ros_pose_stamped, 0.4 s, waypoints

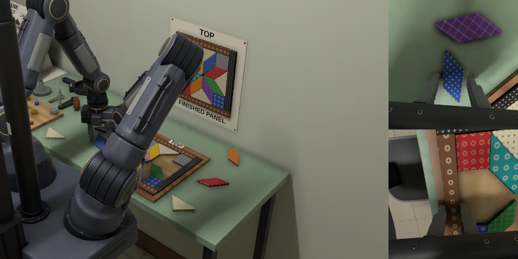R 300 -35 28, 0 0 -100, 100 0 0, 23. L 392 191 21, 0 0 -100, 60 -80 0, 47. Camera -583 -903 991, 69 49 -54, 61 -79 5
right_pose: {position: {x: 0.3004, y: -0.0351, z: 0.0283}, orientation: {x: -0.708, y: -0.706, z: -0.001, w: 0.001}}
right_gripper: {position: 0.0234}
left_pose: {position: {x: 0.3924, y: 0.1911, z: 0.0214}, orientation: {x: 0.949, y: 0.317, z: 0.001, w: 0.001}}
left_gripper: {position: 0.0467}

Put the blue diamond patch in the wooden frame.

right_pose: {position: {x: 0.2999, y: -0.0353, z: 0.0237}, orientation: {x: -0.708, y: -0.706, z: 0.002, w: 0.000}}
right_gripper: {position: 0.0191}
left_pose: {position: {x: 0.3921, y: 0.1914, z: 0.0180}, orientation: {x: 0.949, y: 0.317, z: 0.000, w: 0.001}}
